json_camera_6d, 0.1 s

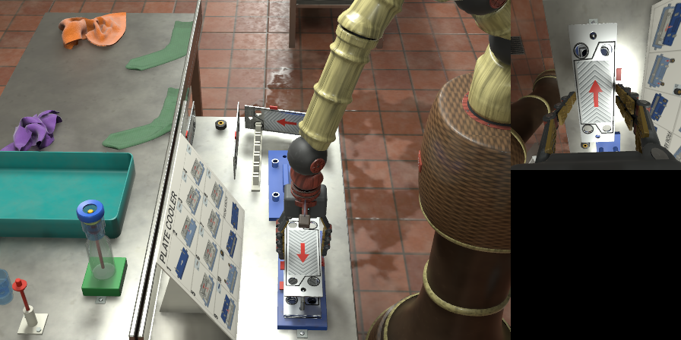R 110 180 1637, 1 76 65, -100 -1 3, 83. Base. Camera 2160, -1 -76 -65
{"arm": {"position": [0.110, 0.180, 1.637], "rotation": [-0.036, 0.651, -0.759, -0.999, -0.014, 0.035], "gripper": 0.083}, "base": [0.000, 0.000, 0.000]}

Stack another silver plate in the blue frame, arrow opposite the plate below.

{"arm": {"position": [0.109, 0.194, 1.648], "rotation": [-0.035, 0.650, -0.759, -0.999, -0.015, 0.033], "gripper": 0.073}, "base": [0.000, 0.000, 0.000]}
